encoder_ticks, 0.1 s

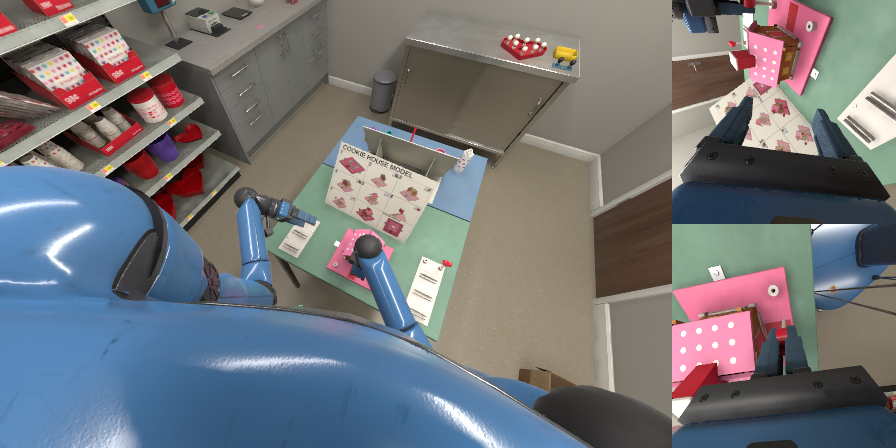R joints -40 0 103 0 -103 -40, 351 11 118, 0 -1 -100, -99 17 0, 11. L joints 33 4 96 54 -109 -18, 449 252 193, 22 -77 -60, 10 63 -77, 80. Torso joints 805. Base. Camera 92 21 913, 46 15 -87, 31 -95 0
1590,2049,3218,2042,874,1591,11,2422,2093,3140,2661,803,1845,80,805,0,0,2048

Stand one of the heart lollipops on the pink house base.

1541,2125,3127,2047,890,1642,0,2423,2094,3139,2662,803,1845,80,805,0,0,2048
